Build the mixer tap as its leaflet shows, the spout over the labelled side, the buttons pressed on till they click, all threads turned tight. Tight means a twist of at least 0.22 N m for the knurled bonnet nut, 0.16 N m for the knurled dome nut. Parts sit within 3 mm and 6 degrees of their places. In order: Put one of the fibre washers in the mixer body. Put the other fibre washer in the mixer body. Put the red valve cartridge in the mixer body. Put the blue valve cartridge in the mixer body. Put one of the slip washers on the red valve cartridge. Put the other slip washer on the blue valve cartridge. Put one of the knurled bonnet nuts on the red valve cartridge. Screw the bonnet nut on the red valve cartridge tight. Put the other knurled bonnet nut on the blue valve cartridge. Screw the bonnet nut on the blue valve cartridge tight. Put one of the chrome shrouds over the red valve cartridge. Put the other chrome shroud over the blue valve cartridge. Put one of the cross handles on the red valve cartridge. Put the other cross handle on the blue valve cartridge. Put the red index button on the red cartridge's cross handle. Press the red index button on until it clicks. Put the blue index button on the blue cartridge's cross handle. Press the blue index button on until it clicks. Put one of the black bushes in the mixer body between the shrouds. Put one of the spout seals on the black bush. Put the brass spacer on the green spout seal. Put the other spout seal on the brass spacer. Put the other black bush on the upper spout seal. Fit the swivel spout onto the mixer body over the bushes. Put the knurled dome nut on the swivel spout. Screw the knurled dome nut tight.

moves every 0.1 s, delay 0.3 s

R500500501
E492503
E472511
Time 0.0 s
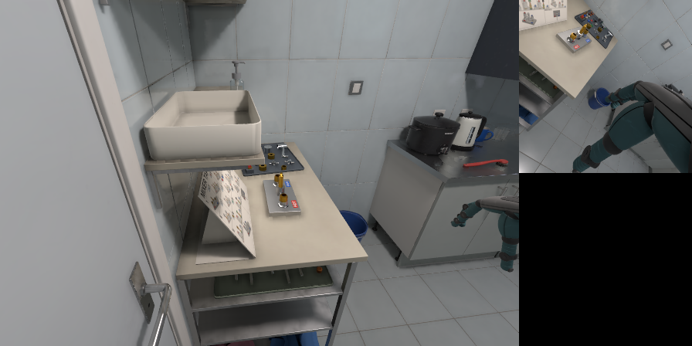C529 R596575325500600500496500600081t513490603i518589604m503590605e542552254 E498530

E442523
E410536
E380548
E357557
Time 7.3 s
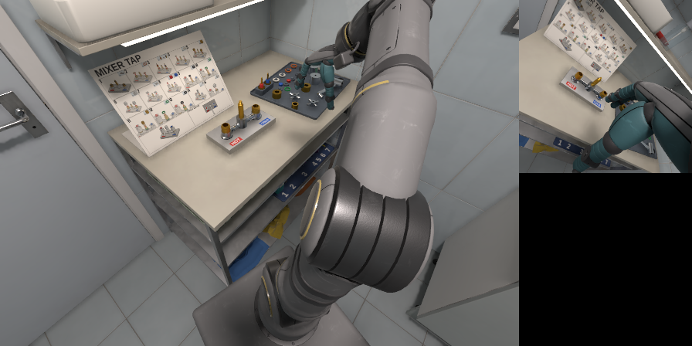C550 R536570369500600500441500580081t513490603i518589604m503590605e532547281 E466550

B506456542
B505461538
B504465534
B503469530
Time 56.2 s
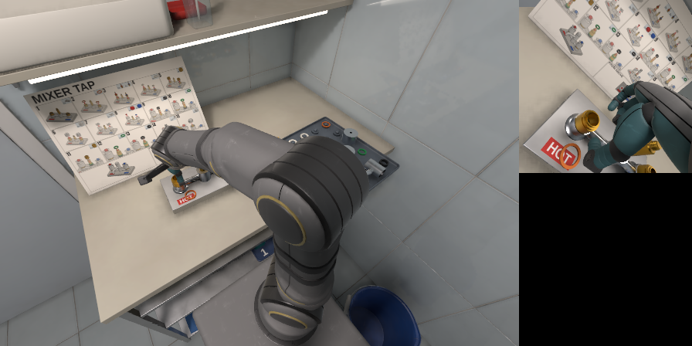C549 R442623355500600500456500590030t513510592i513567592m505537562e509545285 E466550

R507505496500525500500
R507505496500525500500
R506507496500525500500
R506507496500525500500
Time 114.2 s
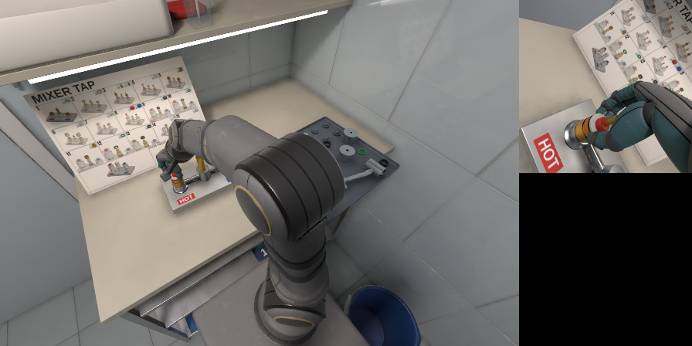C549 R438625357500600501419500559025t512520605i520557605m506558605e504546287 E466550

R501502500499500500500t500498500i500502500m500502500
Rt500498500i500502500m500502500
Rt500496500i500503500m500504500
Rt500493500i500509500m500508500
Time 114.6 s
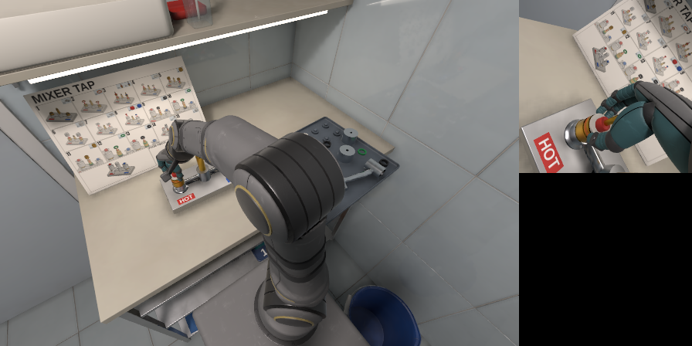C549 R438625357500600501419500559027t512519605i520558605m506560605e505546287 E466550

Rm500508500
Rt501496500i500505500m500503500
hold
hold
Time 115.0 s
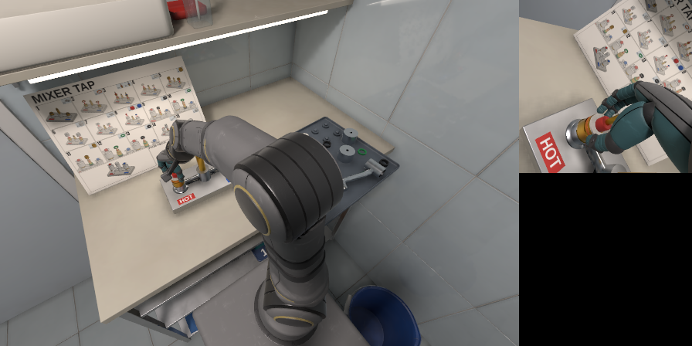C549 R439625357500600500419500559038t512514605i520564605m506565605e504546287 E466550

hold
R500496501
R500490501
R501480501500501500500
R503470502500502500500
R509462506500505500500
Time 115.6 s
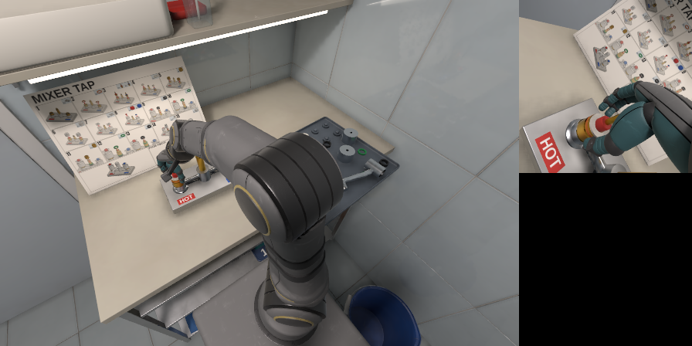C549 R439625357500600500419500559043t513512605i520567605m506567605e505545287 E466550

R517458511500509500500
R529461518500513500500
R541466525500517500500
R551476532500520500500
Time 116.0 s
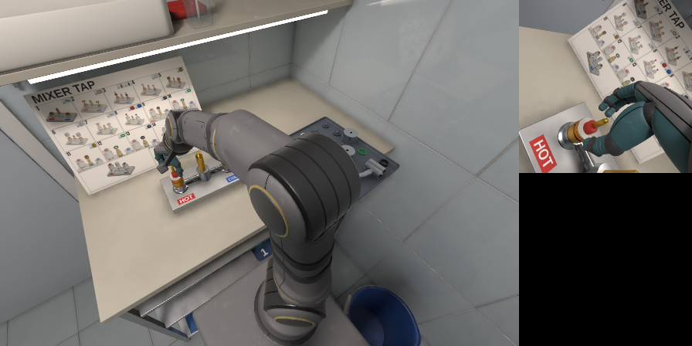C549 R440615358500600500421500561043t513512605i520567605m506567605e511545286 E466550

R557484535500521500500
R560493537500521500500
R561499538500521500500
R561504538500521499500
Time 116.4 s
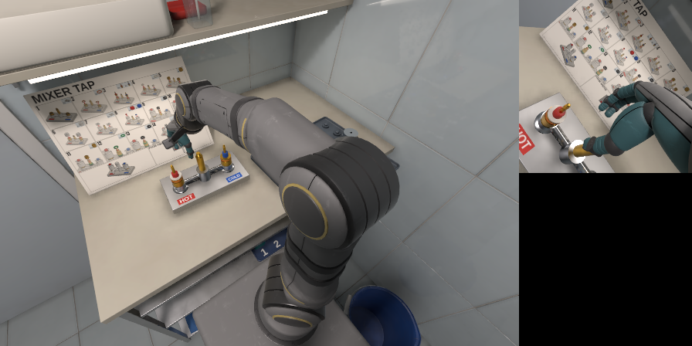C549 R453604366500600500434500575043t513512605i520567605m506567605e518545285 E466550

R560507538500521499500
R560511537500520499500
R560513537501520500500
R560516537501520500500
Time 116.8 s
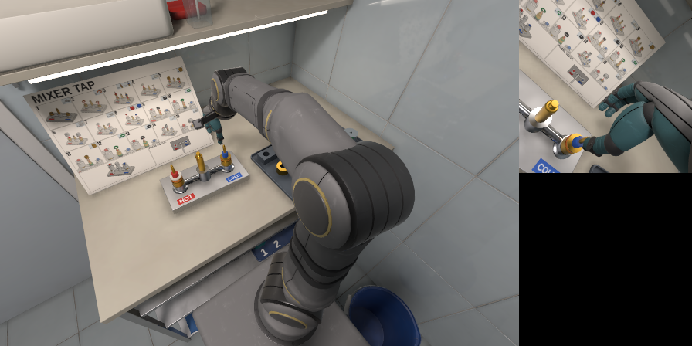C549 R473604378500600500454500589043t513512605i520567605m506567605e517545285 E466550

R560517537501520500500
R559520537500520499500
R559521537500520499500e465513537
R558523536500520500500e471517542
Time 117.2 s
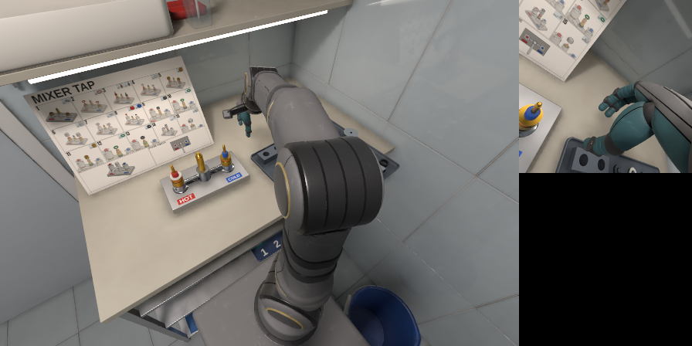C549 R493608390499600500476500597043t513512605i520567605m506567605e509545290 E466550

R558524536501520500500
R557526535501520500500
R556528534501520500500
R552529532500519500500
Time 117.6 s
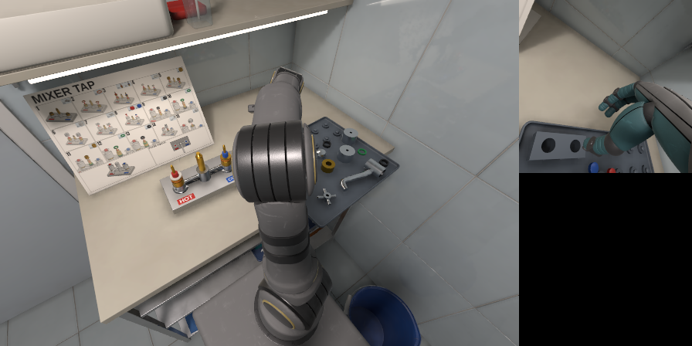C549 R512615402500600500498500600043t513512605i520567605m506567605e499550303 E466550

R546529529500518500500
R538528524500516500500
R528527518501513500500
R519523512501510499500
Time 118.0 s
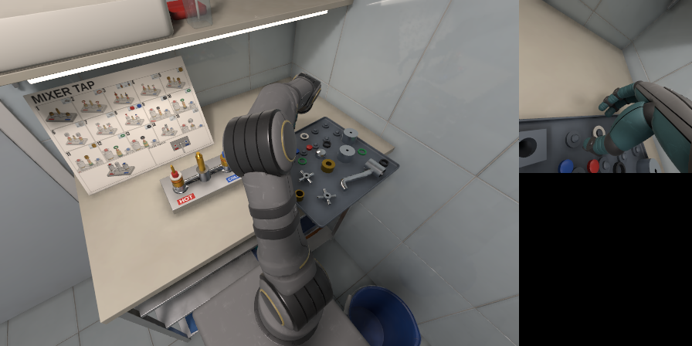C549 R531624412499600500521500598043t513512605i520567605m506567605e499559318 E466550

R509519506
R503513502
R500508500500501500500
R500503500
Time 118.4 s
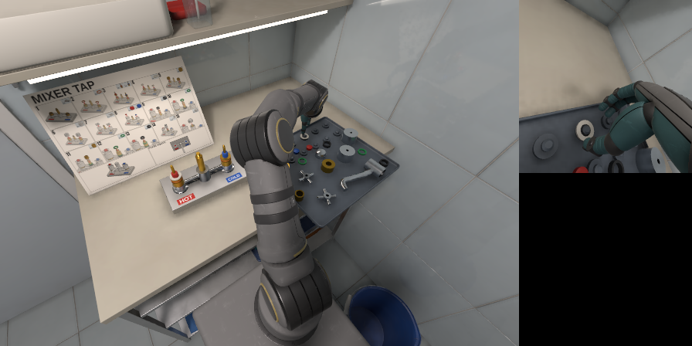C549 R540633418500600500535500594043t513512605i520567605m506567605e499566326 E466550

hold
hold
hold
hold
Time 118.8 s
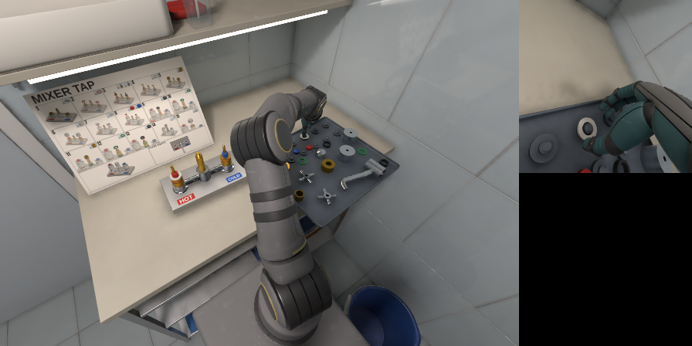C549 R541636418500600500536500593043t513512605i520567605m506567605e499566327 E466550

R499502500
R499506500
R499511500
R500515500
R500515501
R500513500
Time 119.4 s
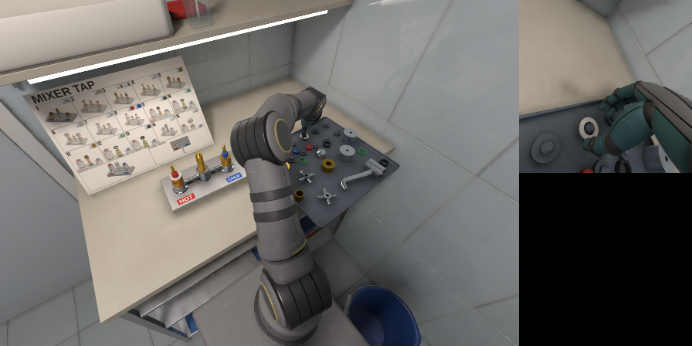C549 R540637418500600500536500593043t513512605i520567605m506567605e499567327 E466550

hold
hold
hold
hold
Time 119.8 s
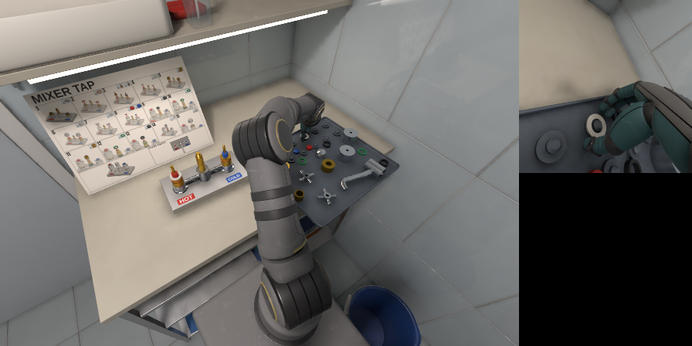C549 R540642418500600500536500593043t513512605i520567605m506567605e499568328 E466550

Rt500505500i500497500m500497500
Rt500507500i500495500m500495500
Ri500495500m500495500
Rt500506500i500495500m500495500
Rt500505500i500495500m500495500
Rt500505500i500495500m500495500
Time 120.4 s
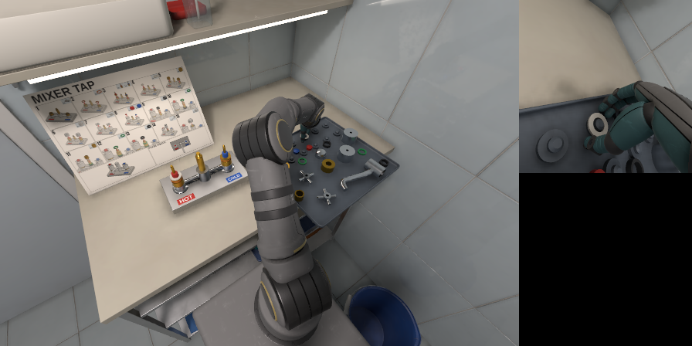C549 R540642418500600500536500593035t513516605i520564605m506564605e499568328 E466550

Rt500501500i500495500m500495500
Rt500503499i500499499m500499499
Rt500508498i499498499m500498499
Rt500510498
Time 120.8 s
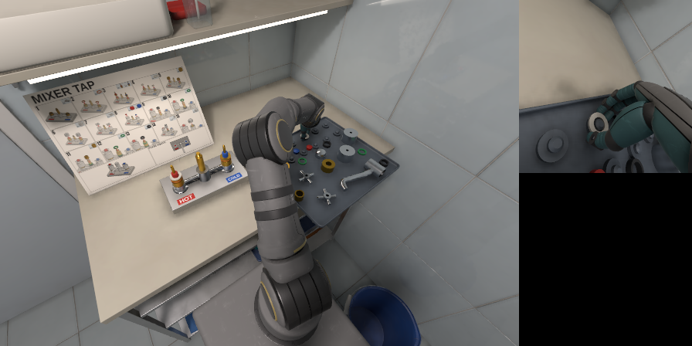C549 R540642418500600500536500593027t513520605i520559606m506559606e499568328 E466550

Ri499497500m499497499
R500494500
R499487500t501507499m500496499
R494480497500497500500
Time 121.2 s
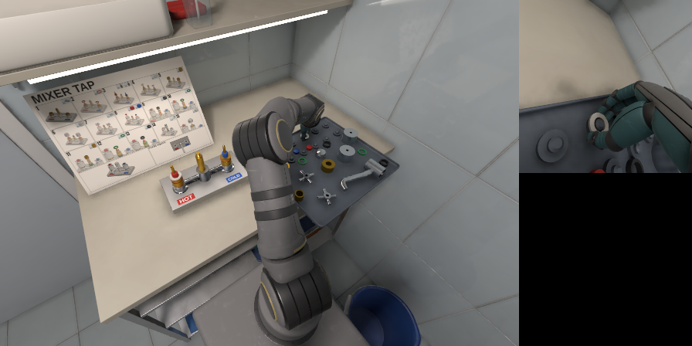C549 R540642418500600500536500593025t513521605i520559605m506559605e499568328 E466550

R488475493500493500500
R477470486500488500500e497479476
R466467480500485500500e496474468
R456466473500482500500e496470460
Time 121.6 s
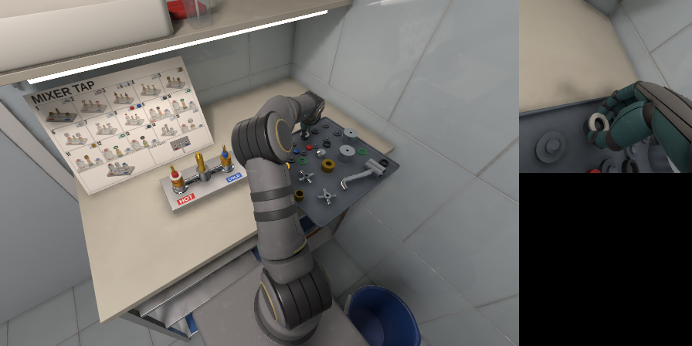C549 R539638418500600500535500594025t513521605i520559606m506559605e499565325 E466550

R449467469500480500500e499470455
R445469466500479500500
R443470465499479500500
R442472465499479500500
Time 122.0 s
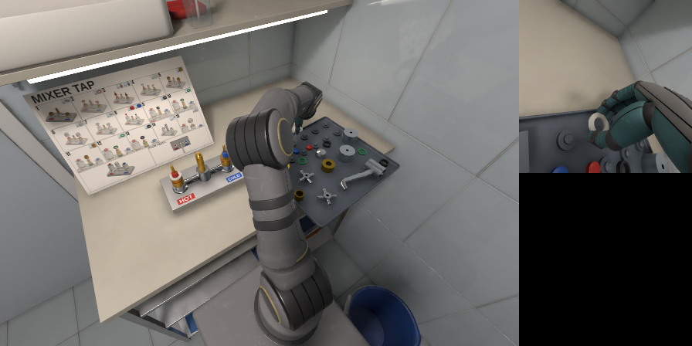C549 R528627411500600501518499598025t513521605i520559606m506559605e498556313 E466550

R441474465499479500500
R441476464499479501500
R441477464499479501500t499507498
R441480464499478501500
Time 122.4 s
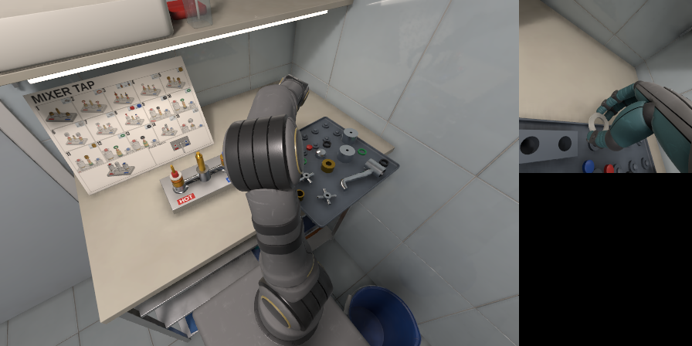C549 R509617400500600501494499600025t513521605i520559606m506559605e502548298 E466550

R442482465500478500500
R446488467500479500500
R453492471500481500500
R464500478499484500500
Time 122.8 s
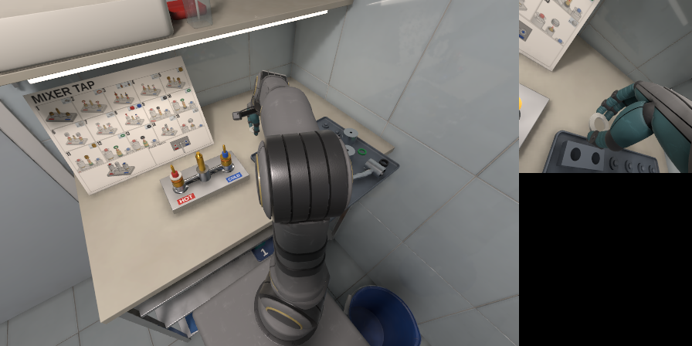C549 R490610388500600500470500595025t512521605i520558606m506559605e513545288 E466550

R474506485499488500500
R485511491499492500500
R493513496
R498509499500498501500
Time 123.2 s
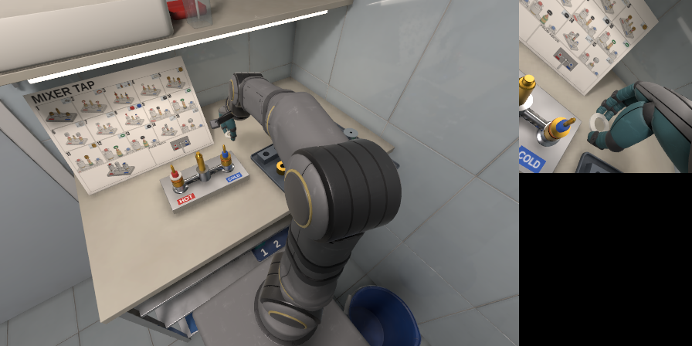C549 R475608379500600500451500587025t512521604i520558606m506559605e516545286 E466550

hold
hold
hold
R500500501
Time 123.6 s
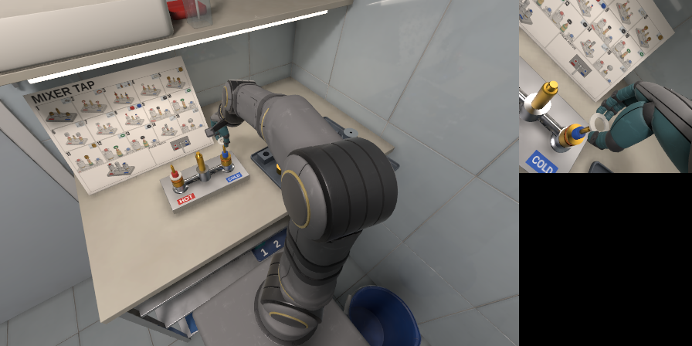C549 R472611378500600500446500584025t512521604i520558606m506559605e516545286 E466550

Rt501507499
R500502500
R500504499
R500509499
R500513500
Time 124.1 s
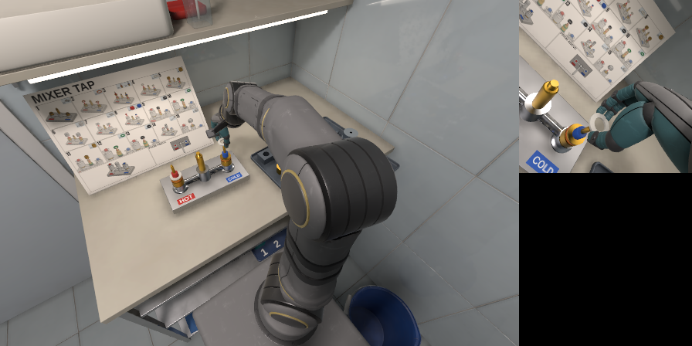C549 R472612378499600500446500584025t512521605i520558606m506559605e516545286 E466550

R500518500
R500520500
R500521500
R500521501
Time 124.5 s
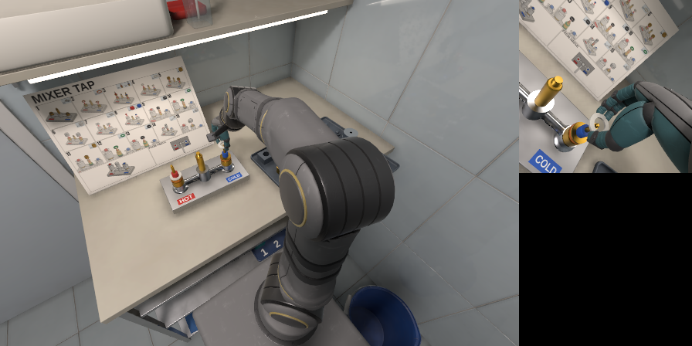C549 R472615377499600500446500584025t513521605i520558606m506559605e514545287 E466550

R500519501
R500515501
R501510500
hold
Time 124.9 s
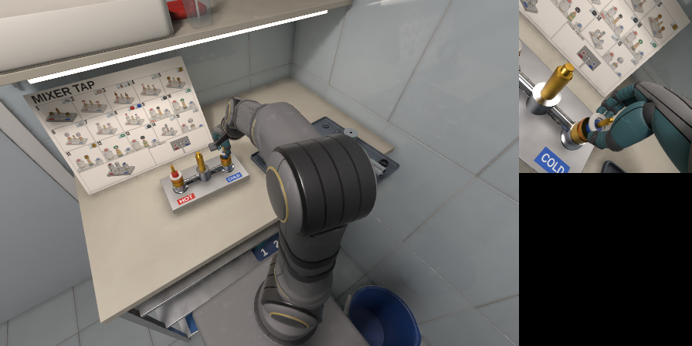C549 R472622377499600500446500584025t513521605i520558606m506559605e511545288 E466550

R500502501
hold
hold
hold
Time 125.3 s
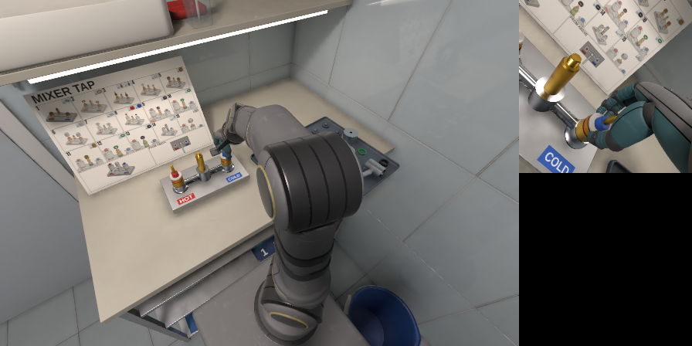C549 R472625377499600500446499584025t513521605i520558606m506559605e509545289 E466550

Rt501505499m499497499
Rt500502500i500499500m500499500
Rt500499500i500501500m500501500
Rt500499500i500502500m501502500
Rt500498500i500503500m500502500
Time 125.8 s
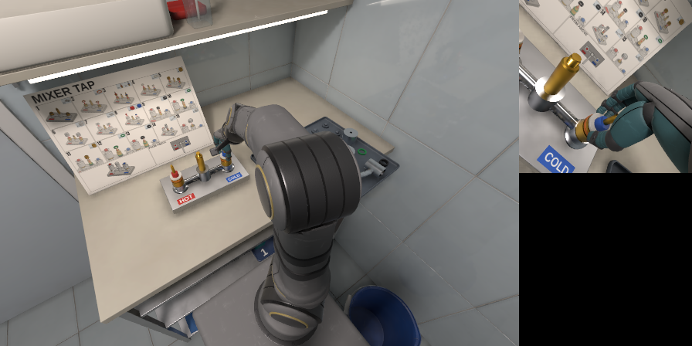C549 R472625377499600500446500584026t513520605i520558606m505559605e509545289 E466550

R500500500t500498500i500503500m500503500
Rt500494500i500505500m500506500
Rt500489500i500510500m500510500
Rt500489500i500510500m500509500
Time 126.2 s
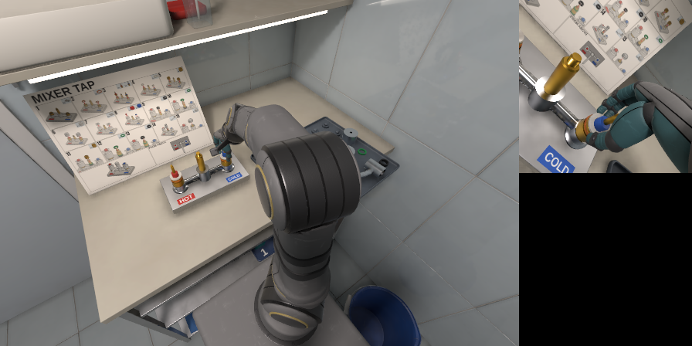C549 R472625377499600500446500584031t513518605i520561606m506561605e509545289 E466550

Rt500493500i500507500
hold
hold
R500499501
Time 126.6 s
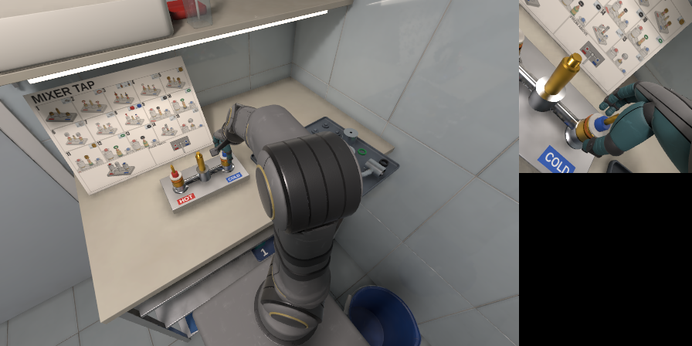C549 R472625377499600500446500584051t513508605i520571606m506571606e509545289 E466550

R500494501
R500487501
R502476501495500499500
R506467502490501496500
R514464504484502494500
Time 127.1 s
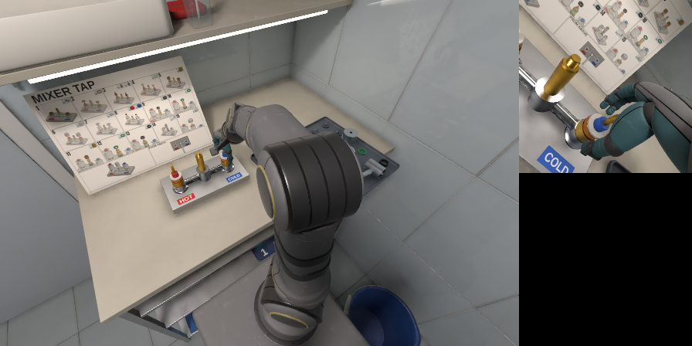C549 R472623377499600500446500584052t513507605i520572606m506572605e510545288 E466550

R523466505480503492500
R533476504479504493500e468506516
R543487504481505495500e473507518
R553501503487506498500e486506516
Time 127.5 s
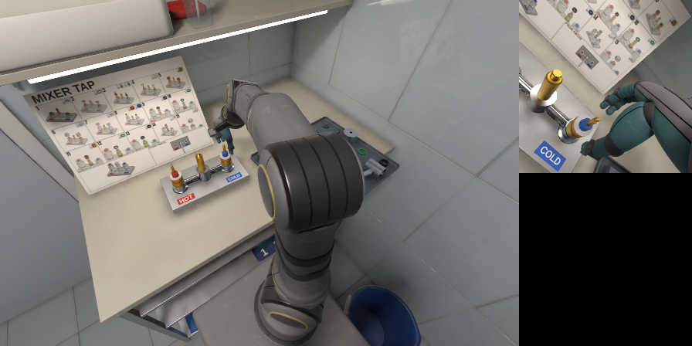C549 R476613378504599486448515584052t513507605i520572606m506572605e507546290 E466550

R561514503494507501500e499503511
R564525502502507503500
R562533501510507504500
R555537500516506503500
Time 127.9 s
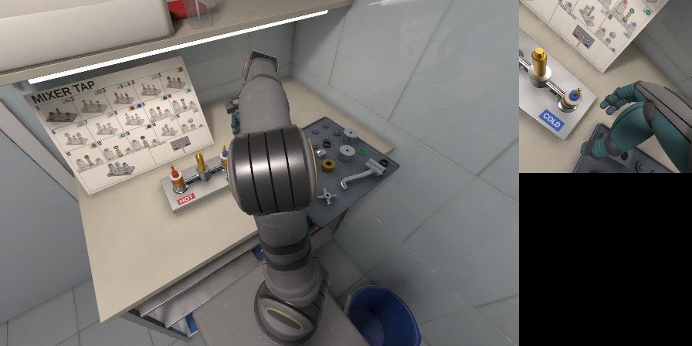C549 R492611378506595469454531583052t513507605i520572606m506572605e501547295 E466550

R547539499521505502500
R535538499521504501500
R525535498519503500500
R514529499512502499500
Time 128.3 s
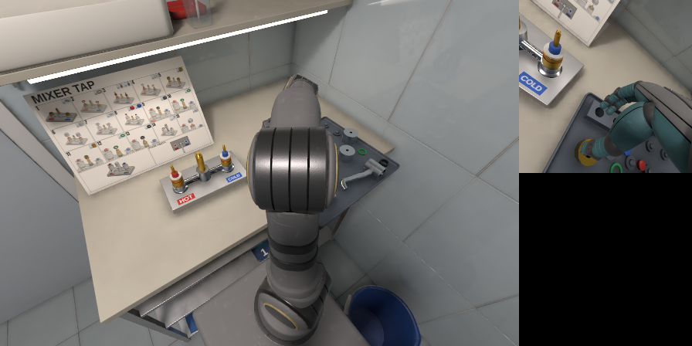C549 R510622378500598483459516590052t513507605i520572606m506572605e509546292 E466550

R507522499
R502513500502501499500
hold
hold
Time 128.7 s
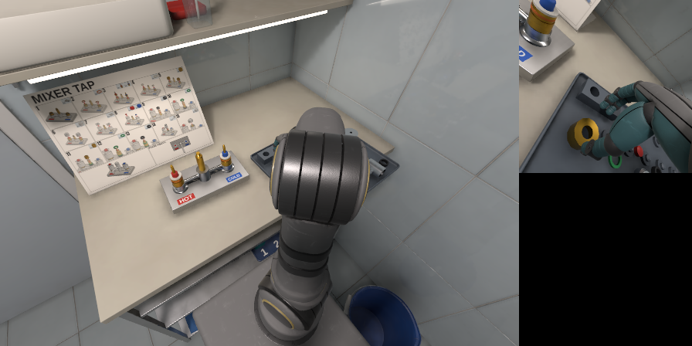C549 R517633378500600499461501592052t513507605i520572606m506572605e512546291 E466550

hold
R500500501
hold
hold
hold
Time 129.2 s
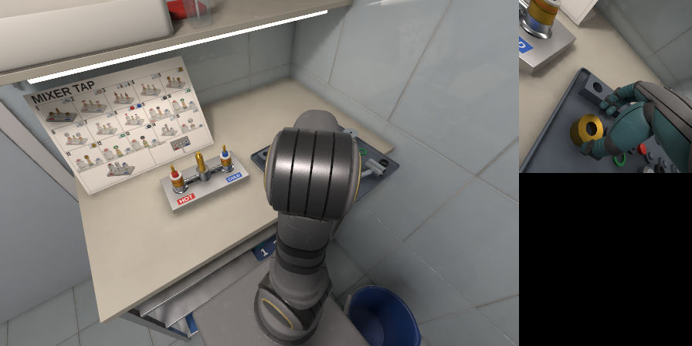C549 R517634378500600500462500593052t513507605i520572606m506572605e511546292 E466550

R500502500
R501506500501500500500
R501511500
R500515500
R500515501
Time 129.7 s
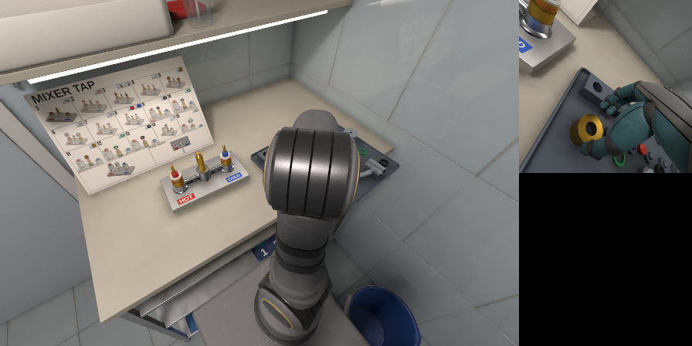C549 R517635378500600500462500593052t513507605i520572606m506572605e511546292 E466550

R500513501
R500509501
hold
hold
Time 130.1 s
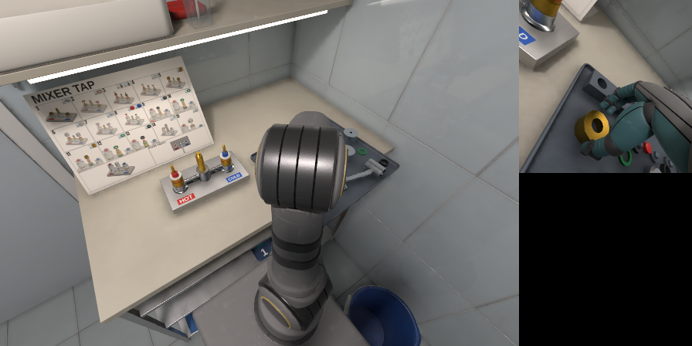C549 R517639378500600501462500592052t513507605i520572606m506572605e508547296 E466550

R500500500
hold
hold
Rt500503500i500497500m500495500
